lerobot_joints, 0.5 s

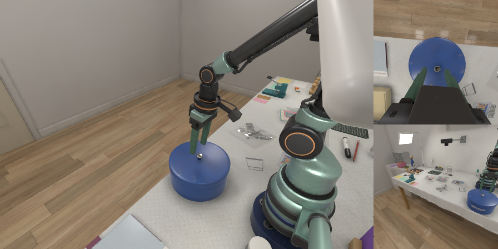R joints -2 -12 142 43 2, 286 8 148, 12 0 -99, 0 -100 0, 46. Camera 34 390 526, 51 -66 -55, -79 -61 0
{"j1.pos": -1.6, "j2.pos": -12.4, "j3.pos": 141.8, "j4.pos": 43.4, "j5.pos": 1.8, "grip.pos": 58}

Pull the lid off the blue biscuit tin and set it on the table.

{"j1.pos": -0.5, "j2.pos": -7.6, "j3.pos": 144.6, "j4.pos": 35.9, "j5.pos": 0.7, "grip.pos": 58}
